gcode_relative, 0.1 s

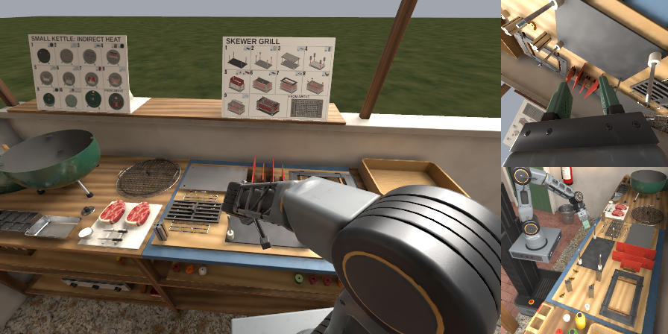R 416 84 212, 44 -38 -82, -23 83 -51, 46. Base. Camera 25 158 718, 77 -7 -63, -9 -100 0

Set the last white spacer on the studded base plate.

G91 G1 X3.6 Y-15.2 Z0.2 A4.0 B-3.1 C-6.1 S45.9
